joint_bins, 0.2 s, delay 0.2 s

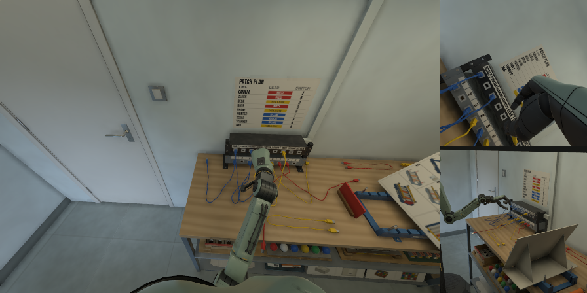R joints 71 11 117 21 -50 -43, 352 -588 207, 18 -72 -67, 70 -39 60, 17, tips 19 31 149, 20 81 150, 8 52 90, -14 48 79. Torso joints 644. Base. Head -43 41. Camera 92 -57 782, 55 -51 -66, -68 -74 0

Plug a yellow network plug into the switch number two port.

124 124 129 93 136 170 38 128 128 128 128 128 128 128 128 128 128 128 128 128 128 128 128 128 128
